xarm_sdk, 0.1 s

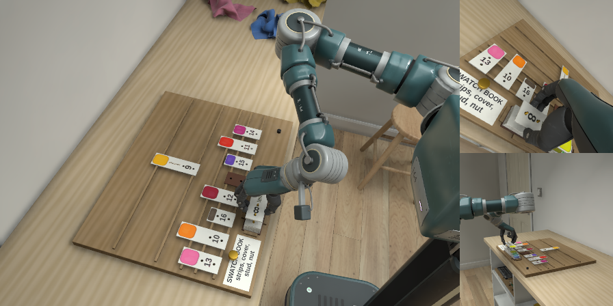R 408 20 80, -1 -5 -100, 99 -10 0, 35, tips 15 21 124, 23 71 125, 7 71 125, -10 43 56, -22 41 51. Base. Camera 442 506 815, 6 -65 -75, -98 -17 7
arm.set_servo_cartesian([408.2, 20.1, 79.8, -179.9, 2.7, 84.2])
arm.set_gripper_position(309)
arm.move_thumb(15.4, 20.8, 124.4)
arm.move_index(23.3, 70.6, 125.0)
arm.move_middle(6.7, 70.8, 125.5)
arm.move_ring(-10.1, 43.1, 56.0)
arm.move_little(-21.8, 41.4, 51.2)
base.move(0.0, 0.0, 0.0)

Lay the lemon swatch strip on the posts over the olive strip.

arm.set_servo_cartesian([407.9, 20.9, 73.5, -179.9, 2.7, 84.2])
arm.set_gripper_position(180)
arm.move_thumb(16.4, 38.9, 120.5)
arm.move_index(22.5, 62.0, 123.3)
arm.move_middle(6.0, 62.0, 122.2)
arm.move_ring(-10.2, 43.4, 55.8)
arm.move_little(-21.1, 40.6, 52.0)
